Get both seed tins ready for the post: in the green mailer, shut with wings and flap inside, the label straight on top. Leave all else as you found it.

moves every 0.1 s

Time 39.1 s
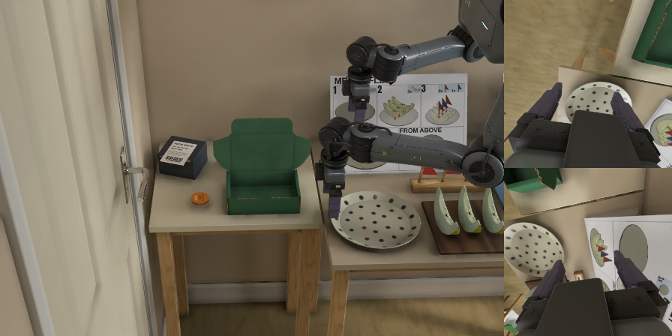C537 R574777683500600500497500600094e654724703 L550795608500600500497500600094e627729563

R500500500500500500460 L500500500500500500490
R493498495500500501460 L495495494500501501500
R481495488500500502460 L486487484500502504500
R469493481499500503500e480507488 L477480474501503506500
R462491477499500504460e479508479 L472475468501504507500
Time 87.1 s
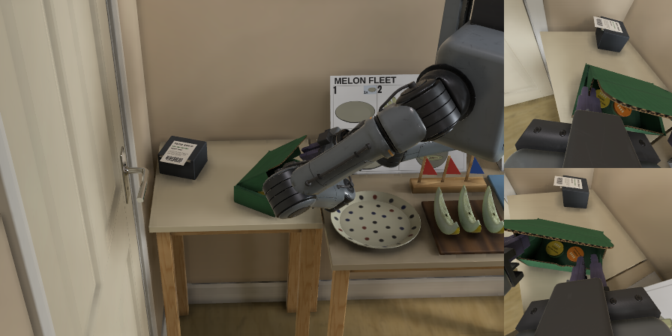C537 R536797666429558541526467591013e657773659 L509805640427555541545492589002e518740550

R501494490512490492500
R501493491512490491500
R501493492511490491500
R501492492511490492500 L500500500
R501492493512490492500
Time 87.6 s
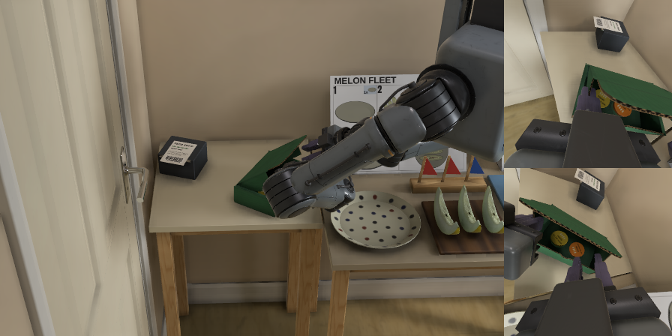C537 R536793661431560540501445584026e651773662 L509805640427555541545492589002e518740550

R501491493512490492500
R501491493511490491500
R501491493512490491500e489499494
R501492492512489492500e493501485
R502492492512490492500e495502481
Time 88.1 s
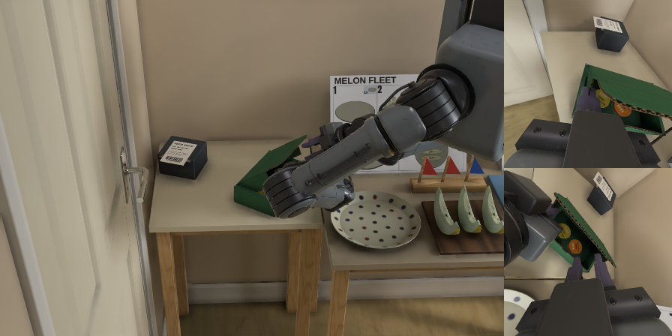C537 R537788657433562540475430567026e645772660 L509805640427555541545492589002e518740550

R502492493512490491500e495501479
R500491495512490491500e494500479 L500500500501500500500
R497491499512490492500e493500482
R494493502511490492500e493499485
R490496506510492493500e493498487
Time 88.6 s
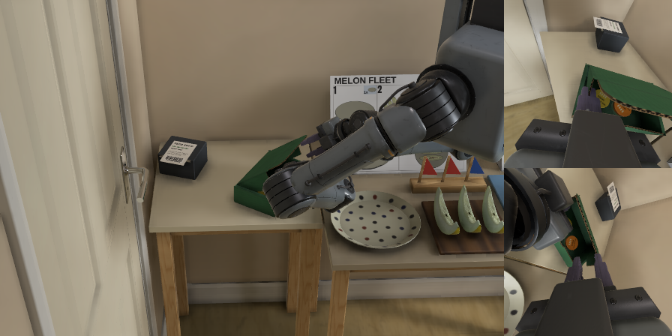C537 R536783656435564541452424543026e642772650 L509805640427555541545492589002e518740550

R487501508507494495500e496499488
R486508509e501500489
R489511507e503501491
R495506503500500500500e503501495
hold
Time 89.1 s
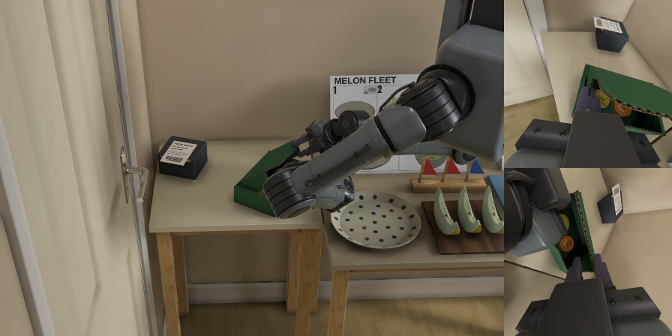C537 R530786659436565542446424536026e641772645 L509805640427555541545492589002e518740550

hold
R500500500500500500474
hold
hold
hold
hold
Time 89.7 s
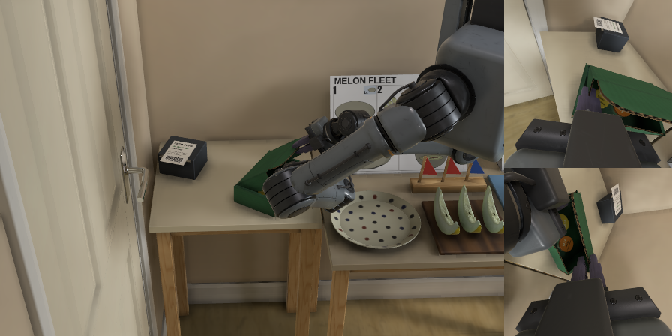C537 R530786660436565542446424535011e641772645 L509805640427555541545492589002e518740550

hold
hold
hold
L500500500500500500511
hold
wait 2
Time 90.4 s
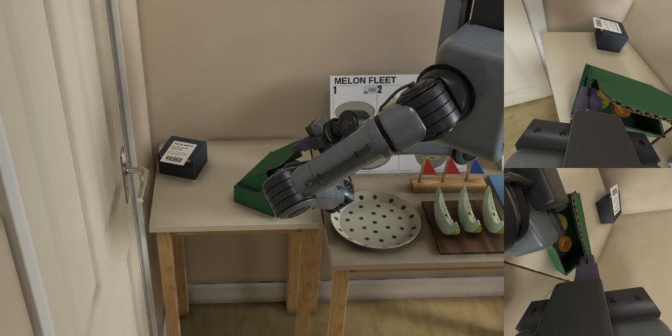C537 R530785660436564542447423535002e641772645 L509805640427554542545492589006e519741550

hold
L501500500
L506496497
L515489492499500500500
L515486486496502500500e495493508
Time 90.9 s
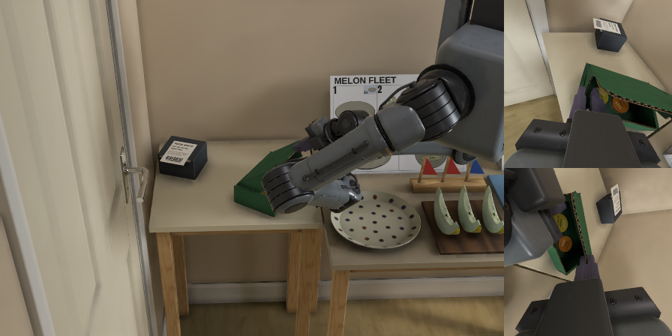C537 R530786660436564542446423535002e641772645 L512802638427555542545492589013e518739553

L503488480490506499500e493489478
L491490477485508499500e495488451
L485491477484509499500
L485491482484510500487
L485492488485511502500
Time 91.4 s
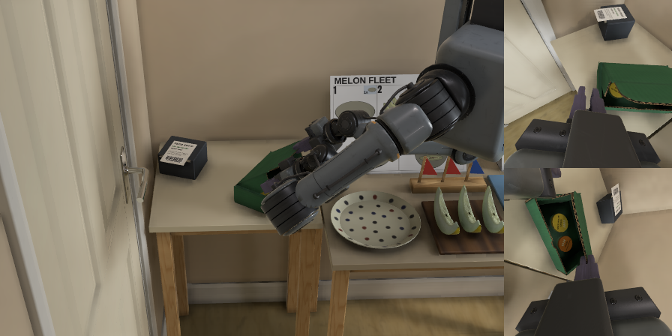C537 R530786659436564543446423535002e641772645 L507796627434566536559517579013e518735530

L484492493486512503500
L483492495486512503500
L483493495486512504500
L483493497487513504500
L482492498487512504500
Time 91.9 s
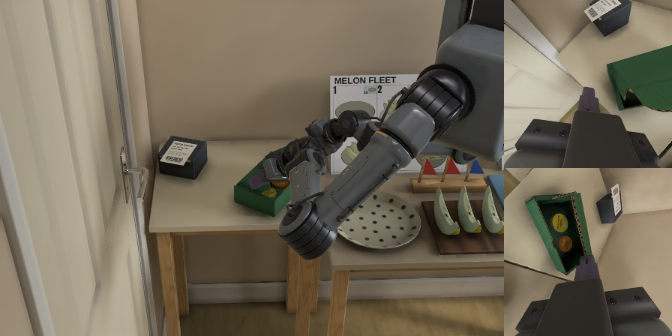C537 R530786660436564542446423535002e641772645 L497792625437570533573539555000e526739518

L483493497486512504500
L483492497486512504500
L483492497486512504500
L484494501487512503500
L486498509488513501500e505516525
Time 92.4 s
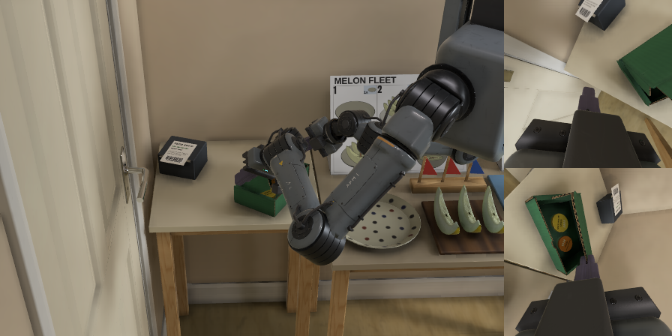C537 R530786659436564543446423535002e641772645 L488788625439574530579555525000e531746521

L490504521488514497500e503521539
L495509534490514493500
L499513542492513490500
L501515544492513490500
L502514545492513490500
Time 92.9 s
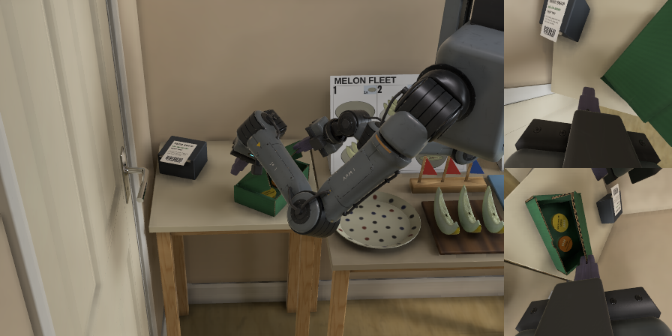C537 R530786660436564542446423535002e641772645 L486794645459586529589545493000e532755549

L502514545493513489500
L502514545493513489500
L502514543492513489500
L502514542493513489500
L502514538493512490500e498468554
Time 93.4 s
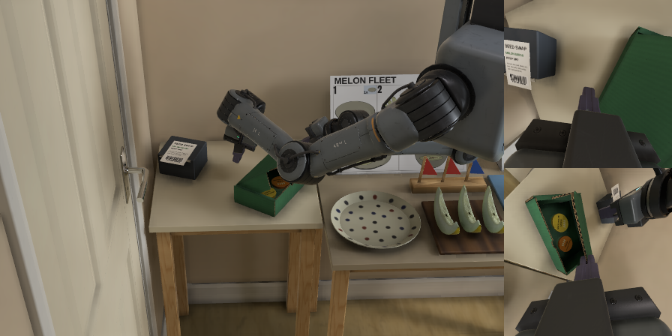C537 R530786660436564542446423535002e641772645 L487802670485596523591522465000e528743581

L506517532494512492500e505471550
L519526522495512492500e510480537
L527531511496511494500
L525524500497507497500
L518513494499503499500
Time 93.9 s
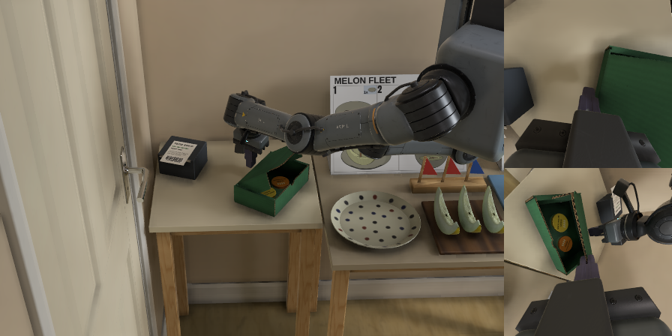C537 R530786660436564542446423535002e641772645 L499814678500599516584509447000e532734599

L509506494
hold
hold
R500501501500500501500
R500502500503500506500
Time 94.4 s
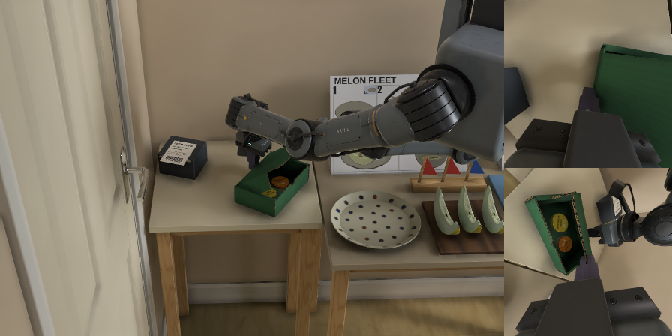C537 R530786659435563543447422534002e641772645 L500815677500599517584509447000e533737596

R500502500506501511500
R501503500508500514500
R500503501509500516500
R500503501510500517500
R499503501510500517500
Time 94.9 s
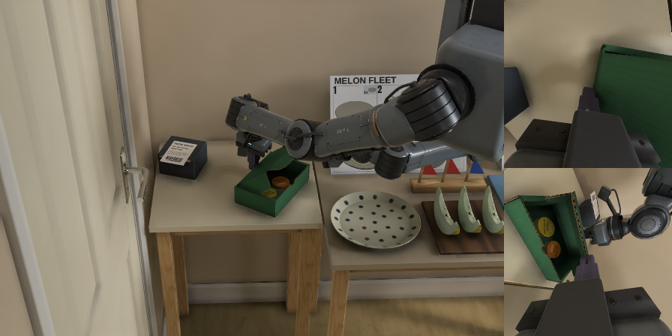C537 R531787659421535551470406519002e652774651 L500815677500599517584509447000e533737596

R498503501510500517500
R498503502510500516500
R497502502510500516500
R497502503510501517500
R496503503510501517500
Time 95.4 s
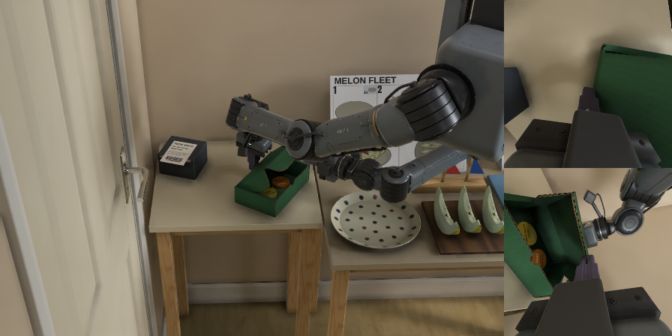C537 R530789660416499554501400500002e654774653 L500815677500599517584509447000e533737596

R496503503510501516500
R496503503509501514500
R497502502508501511513
R498501502505501506500
hold
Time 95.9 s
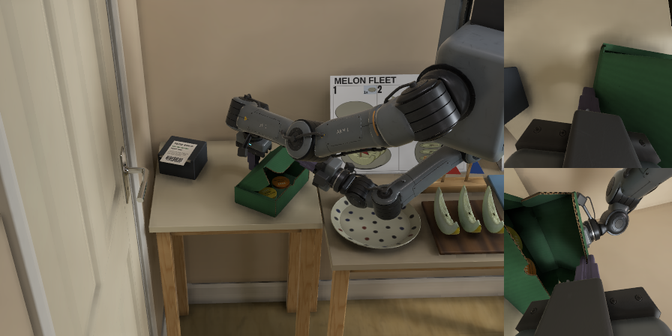C537 R529790660419476553520403487002e647773648 L500815677500599517584509447000e533737596

hold
hold
hold
R499501500499500499500
R500506500498500497500
R501512500496500493500
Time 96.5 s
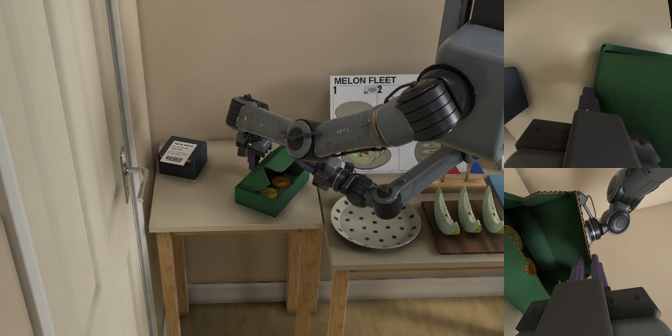C537 R529791660418478553519402488016e647773648 L500815677500599517584509447000e533737596

R502514499494500489500
R502514499492500487500
R502514499491500487500
R502515499491500486500e507501506
R501514499492500486500
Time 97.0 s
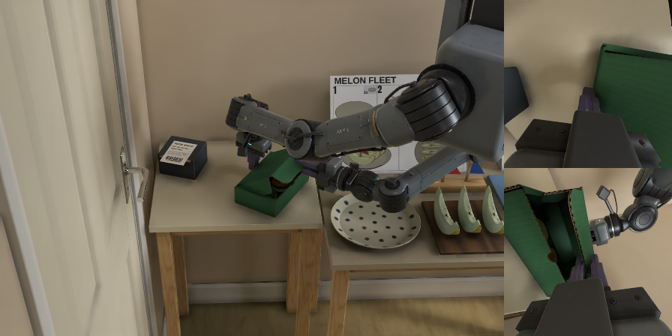C537 R530798659417505555496400503016e653774650 L500815677500599517584509447000e533737596

R499513500492500486500
R498514501491500485500
R497514503491500485500
R495513504491500485500
R494512506490500485500
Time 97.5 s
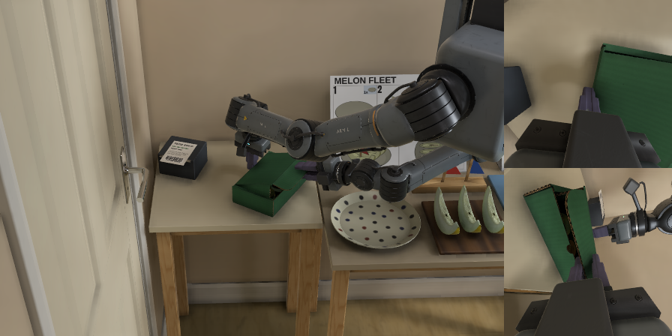C537 R532804658420530552475405517019e655774650 L498815677499598517585511448000e533737596

R493511507490500485500
R493511506491500485500 L507500498
R497509502491500486500
R500507499492500488500
R502508499493500489500
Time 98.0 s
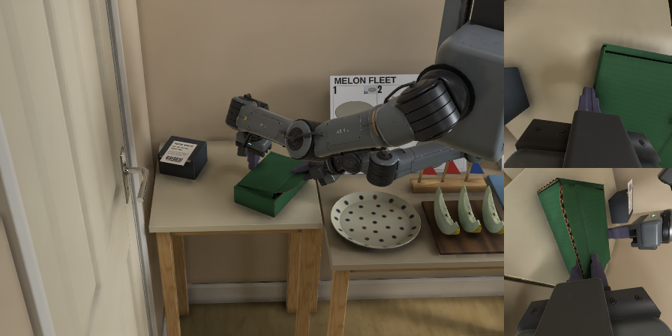C537 R530809660433559544450420532016e650773649 L500815677500599517584509447000e533737596

R502508498493500489500
R503507498494501490500
R503507498495500492500
R503506498496500495500
hold
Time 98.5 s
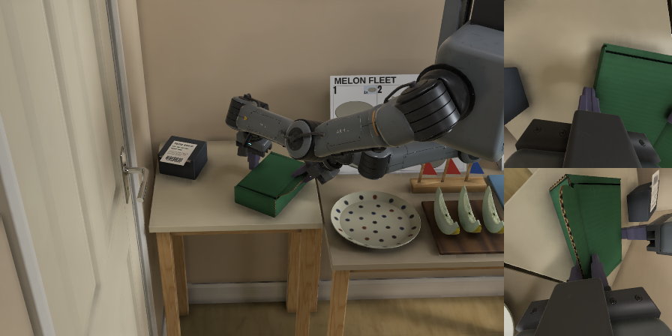C537 R531812659442572538439431540017e647773648 L500815677500599517584509447000e533737596

hold
R501500500500500500500
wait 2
R500501499
R500500500500500500500
hold
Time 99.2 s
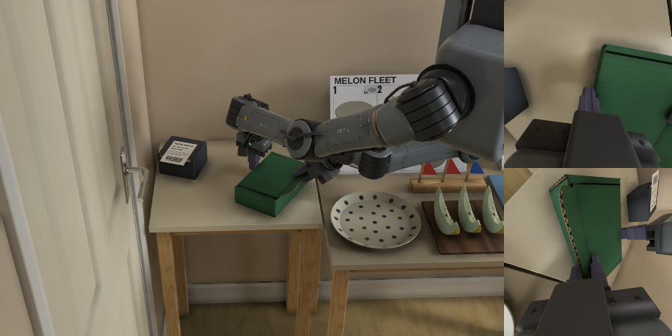C537 R531811659442572538440430539016e647773648 L500815677500599517584509447000e533737596

hold
hold
R500500500500500500518
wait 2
R500501500499500499500
hold
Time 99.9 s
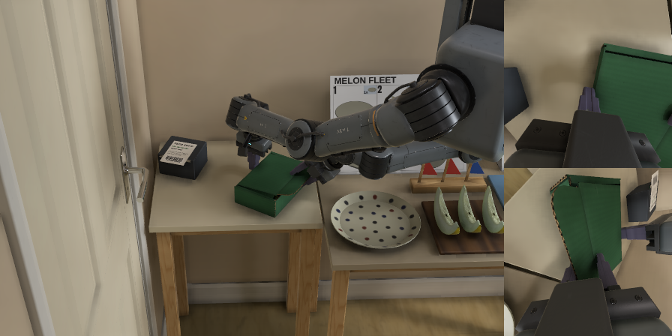C537 R531811659442572538440431539035e647773648 L500815677500599517584509447000e533737596

hold
hold
R501498499501500502500
R503495498504499506500
R505491497507499510500
R506487497508500513500
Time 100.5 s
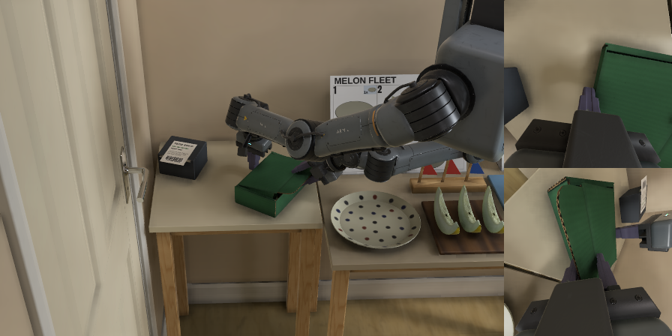C537 R532809658435564541446423534034e651774649 L500815677500599517584509447000e533737596

R507483495508500513500
R509480494507500512500
R511479493506500511500
R513481492506500509500
R513483492504500506500
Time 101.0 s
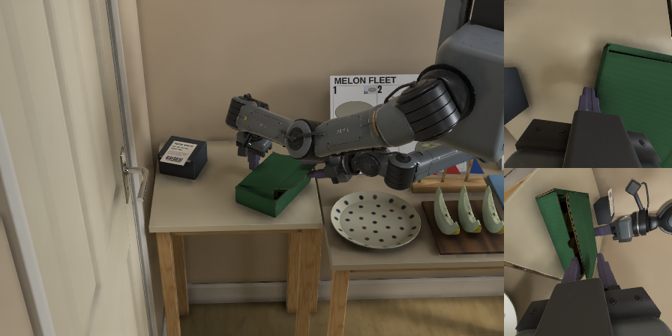C537 R538799655424543548464410523034e659774650 L500815677500599517584509447000e533737596

R512486493
R509490494
R506493496
R503496498
hold
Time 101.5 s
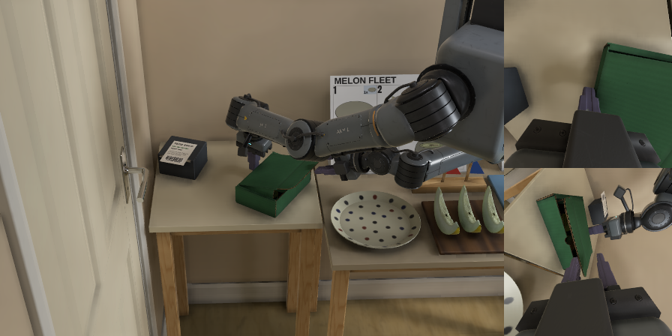C537 R542793652423541549466409522034e663774648 L500815677500599517584509447000e533737596

hold
R502505497502500502500 L500499499
R503510495503501505500 L501499498
R501513497504501507500 L501500497
R497513501504500507496 L501500497
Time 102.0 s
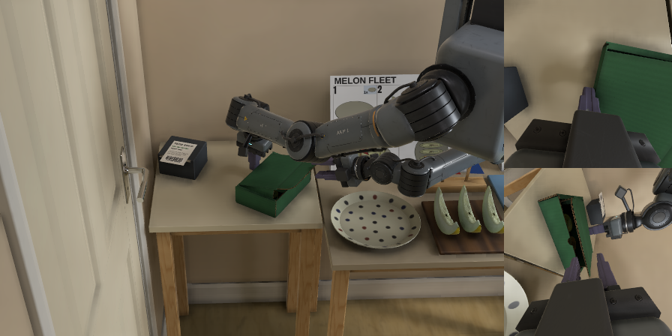C537 R543797650421534551472406518034e663774648 L500815676500599517584509447000e533738596

R492511506503500505500
R489507508502500503490 L500499500
R488504507
R489503506
R494503504
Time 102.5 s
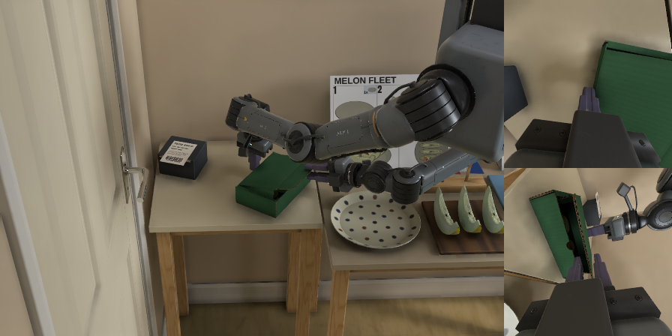C537 R538801654419527552477404515024e660774649 L500815676500599517584509447000e533738595

hold
hold
R500500500500500500476
hold
hold
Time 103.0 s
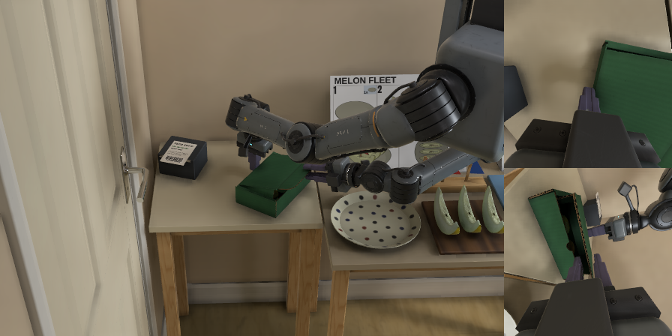C537 R537801654419528552477404515019e659774650 L500815676500599517584509447000e533738595

hold
hold
hold
R500499500
R500497500501500502500
R499495500503500504500
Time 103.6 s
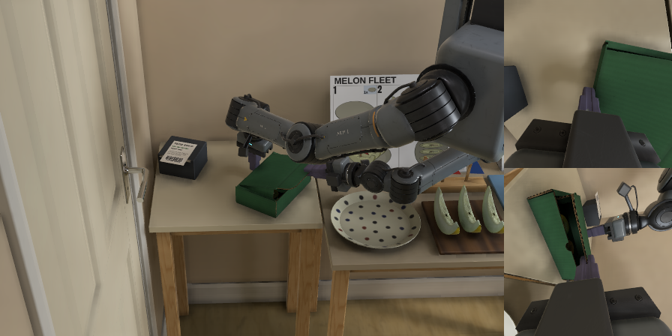C537 R537801654419527552477404515002e659774650 L500815676500599517584509447000e533738595

R498494501504500506500
R497492502505500508500
R496491502505500508500
R496491503505500508500
R495492503505500509500
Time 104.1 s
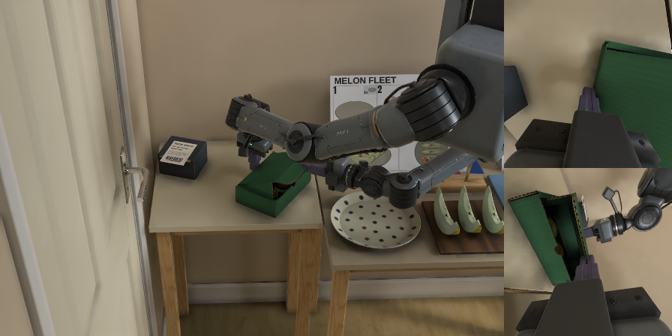C537 R536796655417511554491401506002e658774650 L500815676500599517584509447000e533738595

R495492503506500509500
R495492503506500508500
R494492504505500508500
R493492505505500509500 L500500500
R492493505505500509500
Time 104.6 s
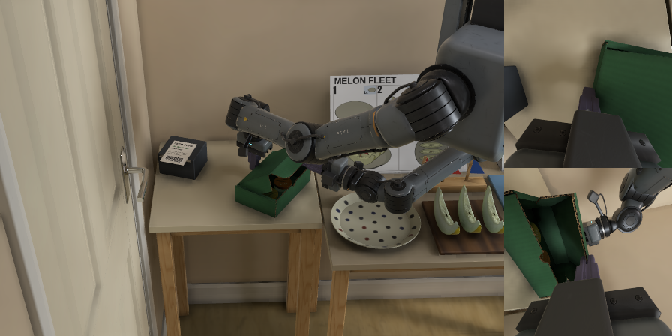C537 R533793657416494554505400497002e654774650 L500815676500599517584509447000e533738595

R492493505505500508500
R492494505505500508500
R493495504505500507500
R495497503503500505500
R499500501
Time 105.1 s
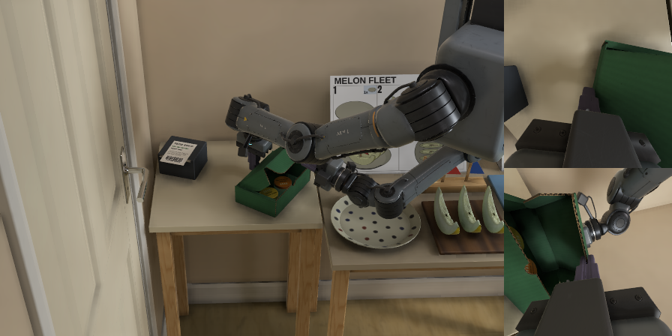C537 R529790659418478552519402488002e648773649 L500815676500599517584509447000e533738595

R504504498500501500500
R508509496499501498500
R510512494498500497500
R509512495498500497500
R507509496498500497522
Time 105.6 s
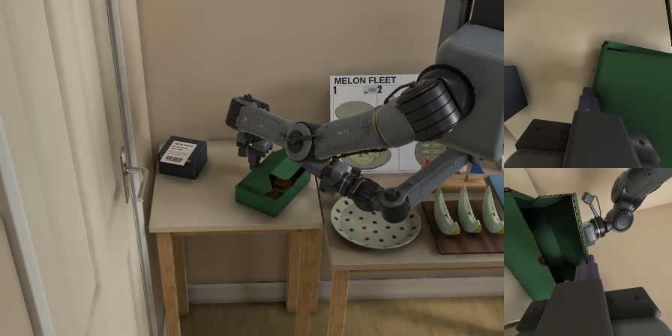C537 R533794657417481553516402490002e651773647 L500815676500599517584509447000e533738595

R503505498
hold
R500501500
hold
hold
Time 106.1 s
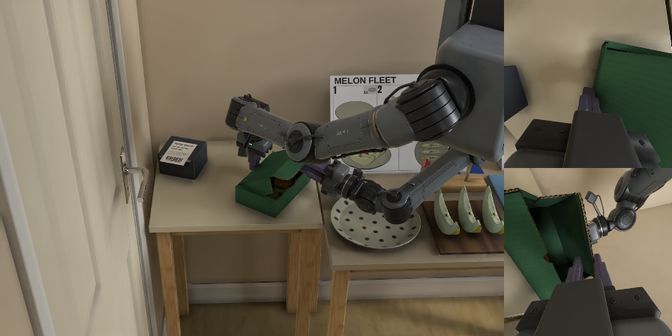C537 R534796656417483553515401491024e651774647 L500815676500599517584509447000e533738595

R501500499500500499500
R505501497498500496500
R510502494495500492500e513501507
R512502493492500488500e517501509
R512501493491500486500
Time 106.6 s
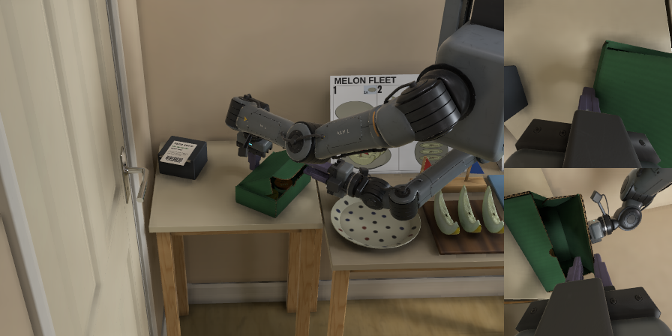C537 R537796654416496554503400498024e657774649 L500815676500599517584509447000e533738595

R509500494491500485500
R506499495491500485476
R504498498491500486500
R502499499492500487500
R501499500495500492500
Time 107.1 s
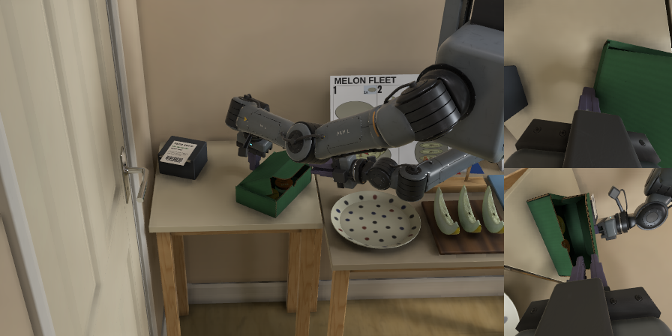C537 R541796652419529552476404515007e662774649 L500815676500599517584509447000e533738595

hold
R500500500
hold
hold
hold
R498493501497500496500
